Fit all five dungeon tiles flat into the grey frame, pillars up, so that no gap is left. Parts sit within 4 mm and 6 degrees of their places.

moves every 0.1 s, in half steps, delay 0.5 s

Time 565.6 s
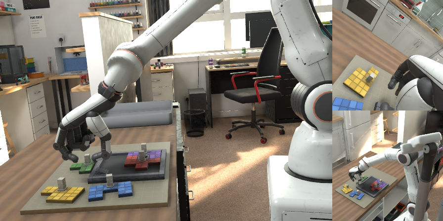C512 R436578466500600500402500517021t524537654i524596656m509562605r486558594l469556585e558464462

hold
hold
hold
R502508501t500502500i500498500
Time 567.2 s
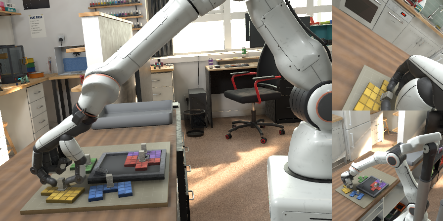C512 R427588458500600500402500520010t524543654i525587657m509562605r486558594l469556585e548469460

Rt501507496i501493495m500500496r500500497l501500497
Rt502512494i503488492m500499495r500500496l501501496
Rt502513494i503487493m500500495r500500496
Rm500500496r500500497l502499497
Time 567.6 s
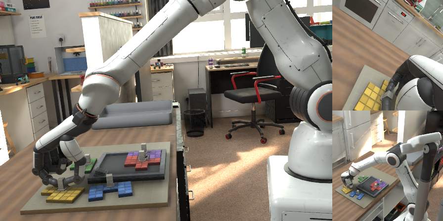C512 R427588458500600500402500520003t524547655i526581657m509562605r486558594l469556585e548469460

hold
Ri501488493l501498498
Rl501499498
hold
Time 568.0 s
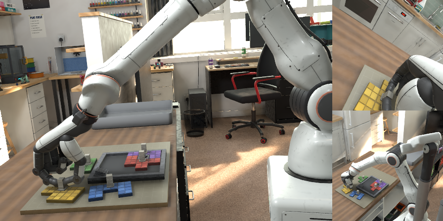C512 R427588458500600500402500520001t525549654i526580656m509562602r486557591l470556582e548469460

hold
hold
hold
hold
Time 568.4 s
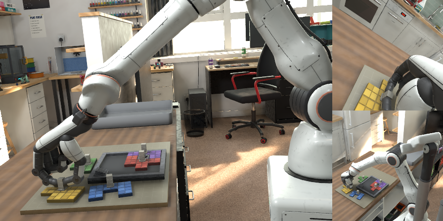C512 R427588458500600500402500520001t525549654i527579656m509562598r486557588l471555579e548469460

hold
R501484502
R504470505500498500500
R508450512500488500500
R512438520500480500500
R513446525498474501500
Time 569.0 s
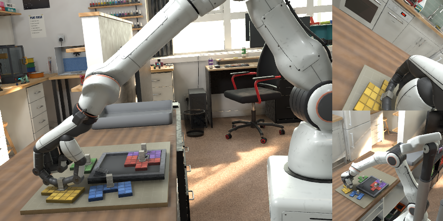C512 R427588458500600500402500520001t525549654i526579656m509562598r486557588l471554578e548469460

R513466525498472501500
R514478527499472498500
R514480527500472500500
R516486529498470501500
